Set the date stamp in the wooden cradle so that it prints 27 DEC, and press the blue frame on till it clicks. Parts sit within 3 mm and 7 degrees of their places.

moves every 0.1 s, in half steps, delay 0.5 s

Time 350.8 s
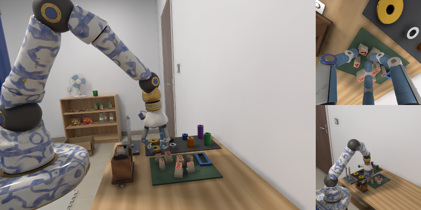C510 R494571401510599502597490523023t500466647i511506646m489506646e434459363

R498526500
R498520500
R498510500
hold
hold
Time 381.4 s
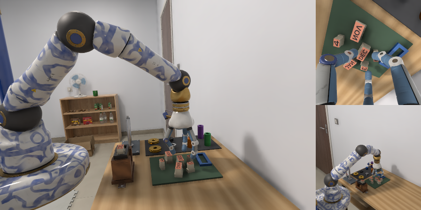C510 R515571394500600500599500512048t500466647i513508648m460523650e449474359

R502522502500498500500m505497500
R500526500m505497500
R498524500m505497500
R498520500m505497500
R498510500m505497500
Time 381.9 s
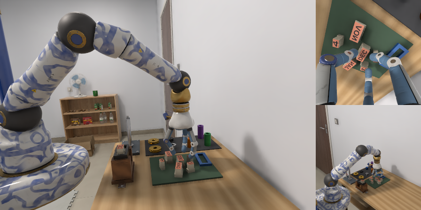C510 R515573394500600500599500512040t500466647i510506647m467519650e450475360

Rm505497499
Rm505496499
Rm505496499
Rt500506500i496498499m505497498
Rm504498499
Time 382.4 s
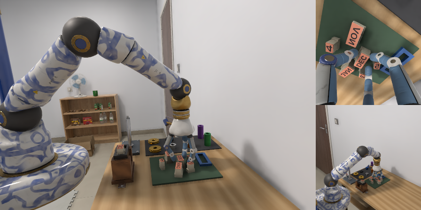C510 R515578394500600500599500513034t500466647i510506647m475515650e452477360

Rt500506500i496498499m504498500
Rt500506500i497498499
Rt500506500i496497499m504498500
Rt500506500i496496499m505497499
Rt500508499i497494498m505497499
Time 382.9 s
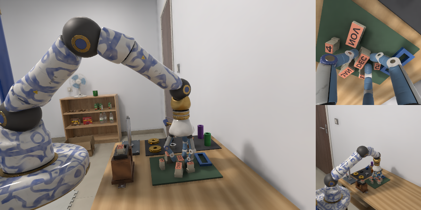C510 R515578394500600500599500513025t500470647i508505646m482510648e452477360

Rt500509497i496492496m505497498
Rm505497498
Rt500508497m506497498
hold
hold
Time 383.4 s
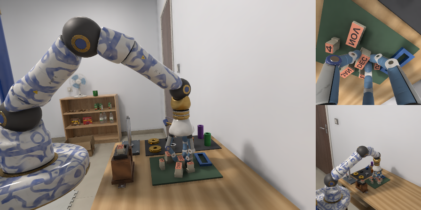C510 R515578394500600500599500513017t500474648i506506647m487507648e452477360

R500488500
R500470500
R498446500
R492428499
R466428502
R436436503e440444492
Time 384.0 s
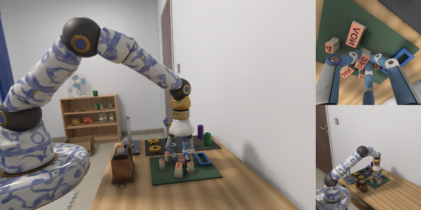C510 R515578394500600500599500513014t500474648i506506647m492506647e451476360

R412452502
R398462501502500502500
R392466502502500502500
R392468502
R398478501502498502500
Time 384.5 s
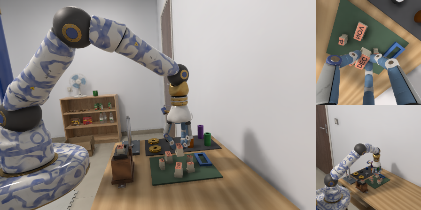C510 R510563394501600500599499513014t500474648i506506647m492506647e442466359

R404488499
R412498496
R420506494
R438508494
R462506495
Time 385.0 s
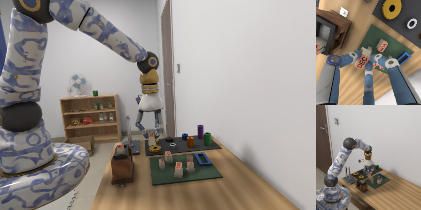C510 R484554394501600500599499513014t500474648i506506647m492506647e417450363

R480506497
R492506499
hold
hold
hold
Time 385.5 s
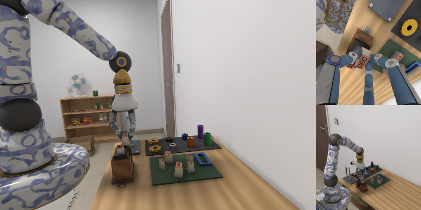C510 R464554393501600501599499513014t500474648i506506647m492506647e400444374

R500500498
R500502496498500496500
R499504492499500492500
R499506492499500492500t500502498m504495497
R499506492498500494500m505493496
R500506496m505493496
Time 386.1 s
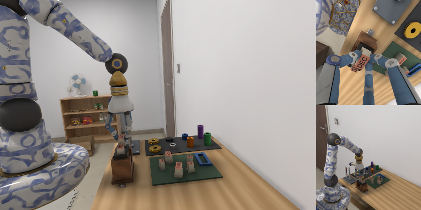C510 R462555393500600501599500513014t500474648i506506647m492506647e400444374

R500506498t500507497m505494496
R500508498t500511496i496494496m505495496
R500510500m506496496
R500510500
R500510500
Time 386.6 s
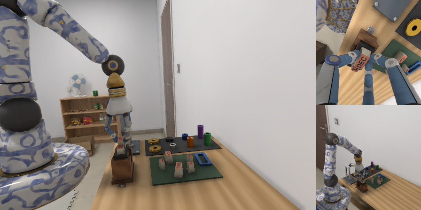C510 R463557391506600500599495513014t500471648i506503646m493504646e397443376

R500510500
R498508500
R498504500
R498502500
Rt500505500i498496498
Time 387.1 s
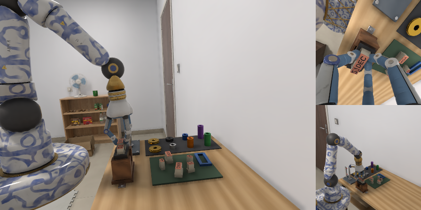C510 R463559391506600500599494513013t500472647i507503645m493503645e400444374

hold
Rt500493500i503502500m497502500
Rt500491501
Rt500490502i503502500
Rt500489501i504501500m497501500
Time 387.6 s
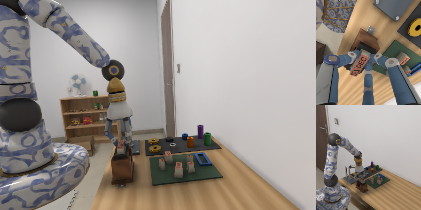C510 R463560391506600500599494513013t500472647i507504645m493504645e401444373

R500500500t500492500i504500500
Rt500493499i502500500m499500500
Rt500493499i499499500
Rt500493499
Rt500492499m501500500
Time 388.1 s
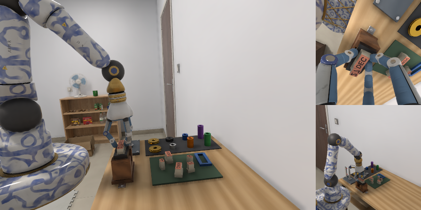C510 R463560391506600500599494513024t500463649i509506645m491506645e401444373

Rt500492499i498500500
Rt500492499i497499500
Rt500494499i497499500
Ri499499500
R500498500
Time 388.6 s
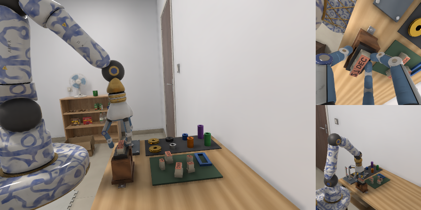C510 R463561391506600500599494513033t500451648i511506645m490506645e401444373

R502486500i501499499
R504472500i503500499
R510452501i501500500
R522442502500502500500
R556462506502504502500m500500501e540508453
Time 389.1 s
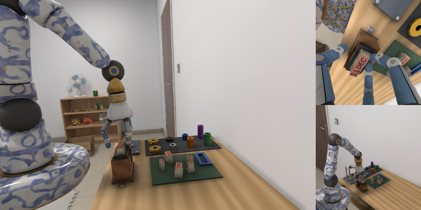C510 R463560391506600500599494513038t500441646i509506646m490506645e401444373

R590492508502504502500t500501500i500500501e606528397
R610514510502504502500
R607520514500504502500
R603526515498504500500
R599532511498504500500
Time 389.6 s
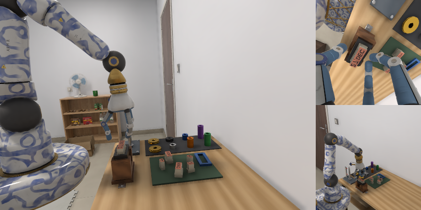C510 R466550392506600500599494512039t500441646i510505645m490506645e399444374

R595534511
R595534511500502498500e584564500
R595534511500502498500e580568506
R595536513500502498500e575570517
R595536513e570572525
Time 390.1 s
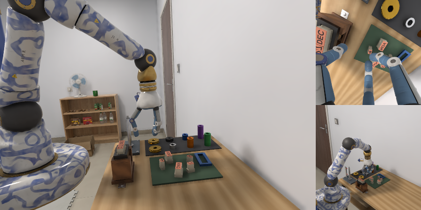C510 R493554395503600500600497509038t500442646i510505646m490506646e430457359

R595534513498502498500e568578531
R591532511
R583530510500502498500
R560522508
R540514507
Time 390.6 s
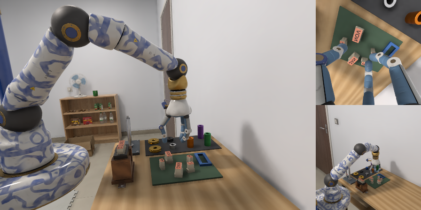C510 R518563398501600500600499507038t500442646i510505646m490506646e452476362

R520506503
hold
hold
hold
hold
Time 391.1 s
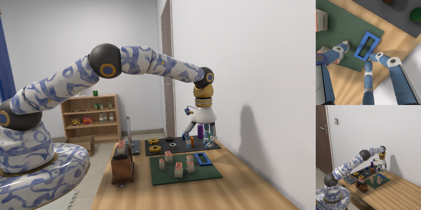C510 R538570400501600500600499505038t500442646i510505646m490506646e464494371

R502508500
R504516500
R504526500
R502530500
R498532500
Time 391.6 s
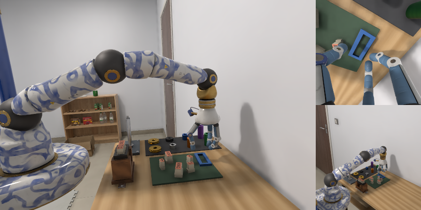C510 R540571401502600500600498505038t500442646i510505646m490506646e464495371

R498530500
R498526500
R498520500
R498512500
hold
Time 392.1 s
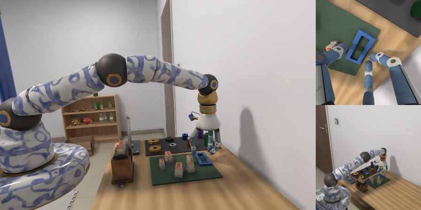C510 R541578401502600500600498505038t500442646i510505646m490506646e465498372

hold
hold
Rt500511500i495498499m504497499
hold
hold
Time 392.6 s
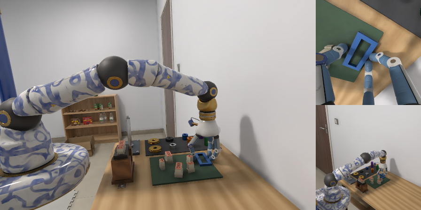C510 R541582401502600500600498505038t500442646i510505646m490506646e466500371

Rt500510500i495496498m504497499
Rt500514500i494495498m506495498
Rt500515499i494493497
Rt500516498i494492495m506492496
Rt500517497i494490494m507490494
Ri494488494m506489494
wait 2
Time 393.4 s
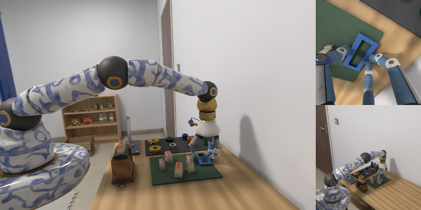C510 R540582401502600500600498505029t500451647i507506647m493506647e466499371

R500488500
R500470500
R498444500
R492428497
R467426492e472442476
R437438487500498498500e453418454
R411452480500496498500
R397462477
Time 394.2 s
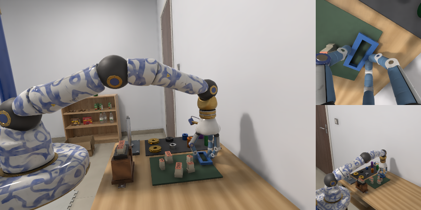C510 R540578401502600500600498505029t500451647i507505647m494505647e465497372

R393468476502496500500
R391470476502496500500
R391470476502496500500
R391470476500496500500e407434483
R391468476502496500500
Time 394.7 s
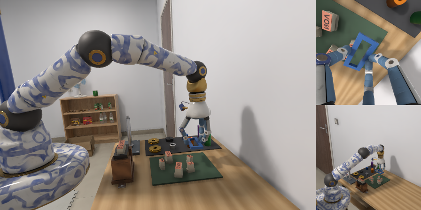C510 R526562397504600500600496507029t500451647i507505647m494505647e451475362

R393470478502496500500
R399478481500496500500
R403488483
R411498486502498502500
R420506490
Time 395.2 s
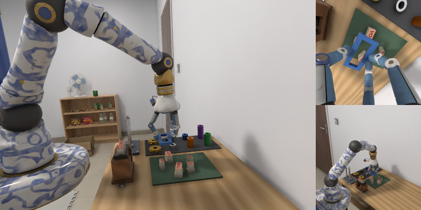C510 R498555391506600501599494511029t500451647i507505647m494505647e426456357

R440508494
R460508495500500502500
R480506497
R492504497
R500502500
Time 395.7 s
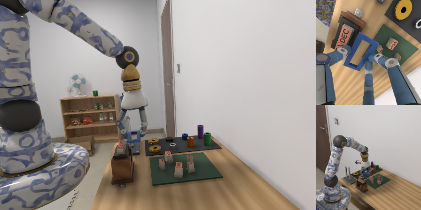C510 R473551387507600502599492513029t500451647i507505647m494505647e401444369

hold
R500500500
hold
hold
R500504500500500502500
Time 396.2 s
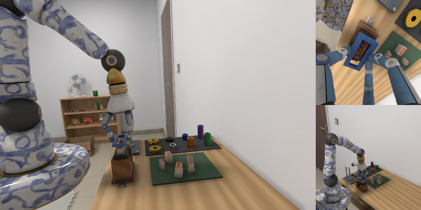C510 R466553386507600502599493513029t500451647i507505647m494505647e396443376

R500508500500500504500
R500512500e519504465
R500512502
R500512502
R500512500
R500510500
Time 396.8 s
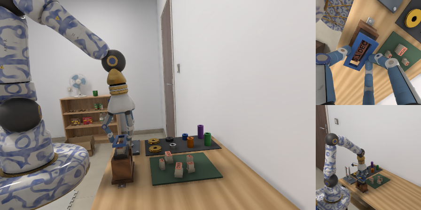C510 R466554386506600502599494513029t500451647i507505647m494505647e398444373

R498510500
R498512500
R500512500
R500510500
R500510500
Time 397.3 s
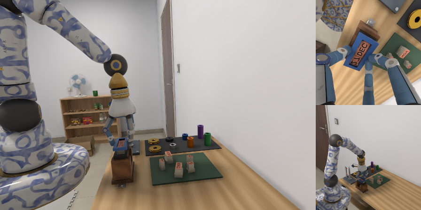C510 R466557386505600502599495513029t500451647i507505647m494505647e402445367

hold
R500502500
hold
hold
R500502500t500500499i496497500m503497500
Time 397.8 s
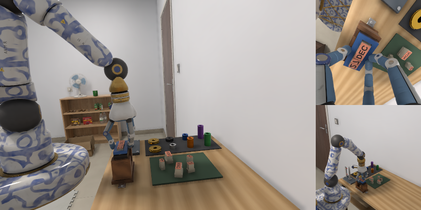C510 R466560386505600502599495513029t500451647i507505647m494505647e404446365

R500504500t500520496i479487485m520487485
R498506500t500539488i463478462m536478462
R498506500t500553477i457474438m543474438
R498510500m542474440
R500512500500500500500i458474440m542474441
R500516500i458474441
R500520500
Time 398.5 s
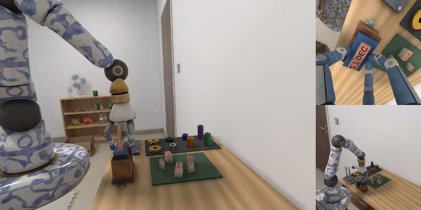C510 R466561386505600501599495513027t500450646i506505647m495504647e405446365

R498522500i458474442m542474442
R498524500
R498526500
Ri458475443m542475443
hold
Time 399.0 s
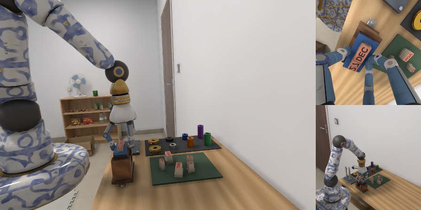C510 R466562386504600501599496513025t500451645i504504645m496504645e406446363

hold
hold
R496528498
hold
R494530500i458476444m542476444
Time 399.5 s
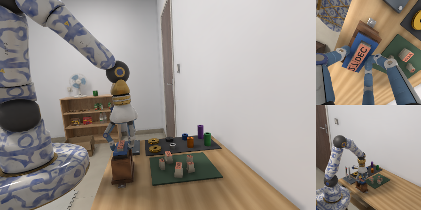C510 R467562386504600501599496513025t500450645i504503644m495502644e407446363

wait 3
R494522498t500548484i461477453m540477453
R494514498t500542488i464479462m536479462
R496506500t500536492i469481470m532482470
R496500500t500529495i474484478m526484478
R496500500t500522498i480487485m520487485
Rt500520498i481488486m519488486
Rm519488486
hold
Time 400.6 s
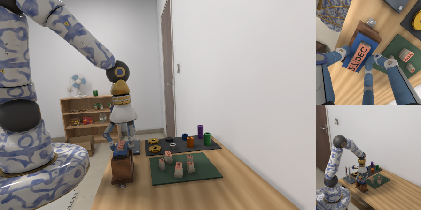C510 R466562386503600501599497513025t500450645i505503645m495503645e406446364

Rt500496501i498498498m502498498
Rt500486499i505501500m495501500
Rt500485498
Rt500485498
Rt500497501i504500501m495500502
Rt500504501i505499501m494500502
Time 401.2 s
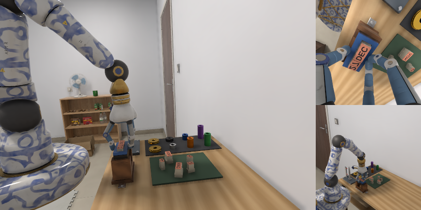C510 R466561386504600501599496513028t500449646i506505646m495505646e405446365

Rt500507501i505498501m493499502
Ri504497501m495498501
Ri502497501m499497500
Ri499497500m503496498
hold
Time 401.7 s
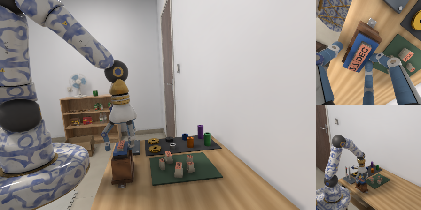C510 R466561386504600501599495513044t500435646i511507647m489507647e405446365

hold
R500492500
R500484500
R500480500
R500482500i497502499m503502500
R500488500i495504498m505504500
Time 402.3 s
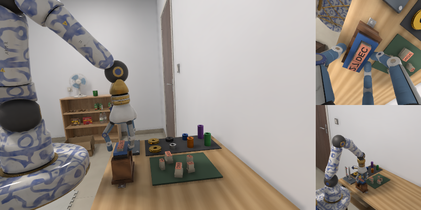C510 R466561386505600501599495513043t500440646i513505648m487506647e405446365

Ri497502499m502503500
Rt500500501i500500499
Rt500499501i502499501m499499500
Rm499499500
Rt500499500
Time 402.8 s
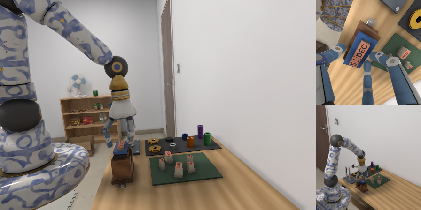C510 R466557386504600501599495513040t500440646i510506647m490506647e402445368

R498500500
R494502498
R490504497498502500500
R490504497498502502500
hold
R498500498
hold
R498500500
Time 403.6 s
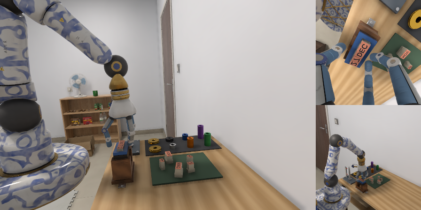C510 R466558386504600501599495513041t500439647i510506647m490506646e401444369

Rt500505500i498499499m501499500
Rt500518500i498499500
hold
Rt500515500
Rt500512500
Rt500508500
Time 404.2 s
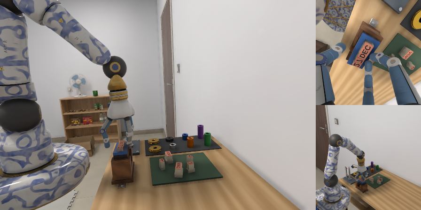C510 R465558385504600500599496512041t500439647i510506647m490506646e401444369

hold
hold
hold
hold
R500502500
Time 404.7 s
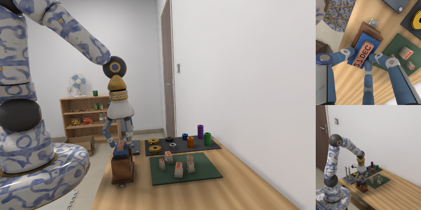C510 R465558385504600500599496512023t500461647i509505647m491505646e401444369

R500506500
R500510500
R500512500
R498516500t500501500i501500500
R498520500t500503500
R498522498m501501501
R498522498t500504500
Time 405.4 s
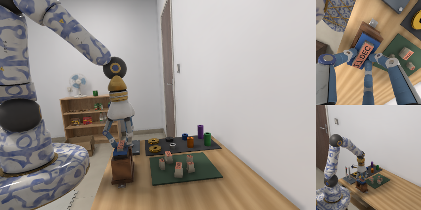C510 R465559386504600500599496512021t500464647i508505647m491505646e402445368

hold
hold
hold
R498506500t500502500m500500501
R498490498t500499500i499500500m501500500
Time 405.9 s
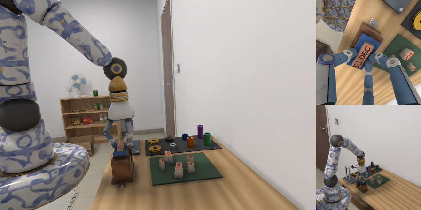C510 R465559386503600500599497512022t500464646i508505646m491505646e403445367

R498488500i501500500m499500500
Rt500497500i503502500m496502500
Rt500492500i514508500m486508500
Rt500487500i523513500m477513500
Rt500483500i526515500m475514500
R500498498t500482500i524513500m476513500
R500486500t500482500i520511500m480512500
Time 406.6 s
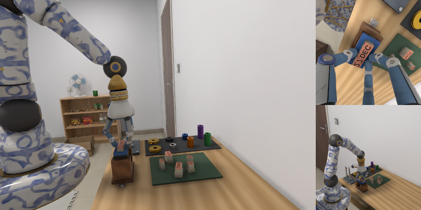C510 R464558386503600500599497512022t500463646i509505646m492505646e401444369

R500472500t500487500i514508500m486508500
R500450498t500494500
R502434498500500498500t500501500m496502500
R512426503501500490500t500503500
R526426504501500480500t500504500
